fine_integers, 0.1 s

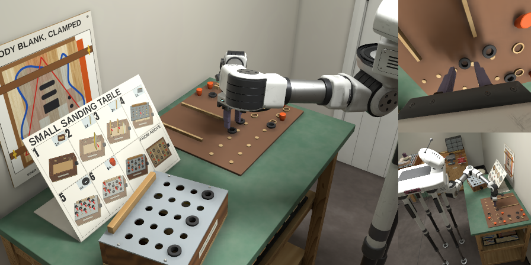R 672 -17 904, 0 0 -100, -17 -99 0, 43. Base. Camera 19 1117 1758, 47 -68 -57, -82 -57 0
67200,-1749,90375,-31264,2659,-31,4315,0,0,0

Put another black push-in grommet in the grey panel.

67193,-1748,88611,-31264,2659,-49,4315,-3,-1,0
